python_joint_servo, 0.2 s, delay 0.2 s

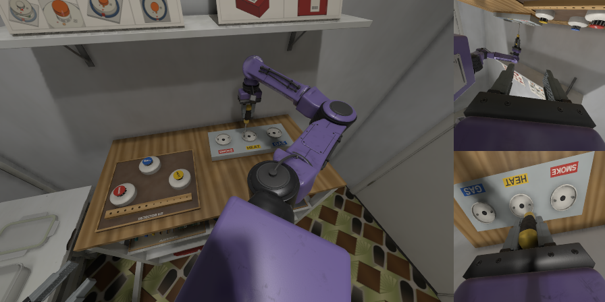R joints 79 114 107 93 -45 -119 72, 284 -665 208, 0 0 -100, 79 62 0, 30. L joints 80 73 76 122 14 -47 -103, 396 81 194, 0 -100 -6, 100 0 -1, 60. Torso joints 804. Base. Head -62 49. Camera 86 -68 647, 30 -58 -75, -89 -46 0
right.servo_j([1.380, 1.987, 1.865, 1.618, -0.790, -2.071, 1.255])
right.gripper.move(0.030)
left.servo_j([1.389, 1.282, 1.319, 2.124, 0.248, -0.828, -1.796])
left.gripper.move(0.060)
torso.move(0.804)
base.move(0.000, 0.000, 0.000)
head.move(-1.091, 0.856)

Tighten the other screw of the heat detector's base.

right.servo_j([1.174, 2.003, 1.976, 1.610, -0.769, -1.959, 2.151])
right.gripper.move(0.020)
left.servo_j([1.390, 1.280, 1.319, 2.124, 0.247, -0.826, -1.795])
